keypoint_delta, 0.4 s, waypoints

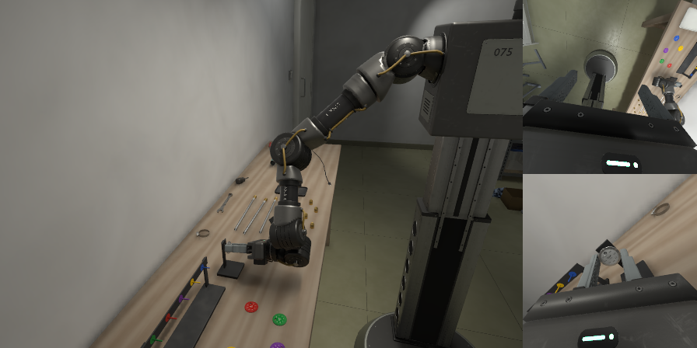R -109 582 768, -95 13 28, 30 50 81, 37. L 466 43 418, 0 100 0, -96 0 28, 110. Camera 675, -1 40 92, 100 3 0

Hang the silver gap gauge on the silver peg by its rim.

R494502502495493488505507512 L501501500
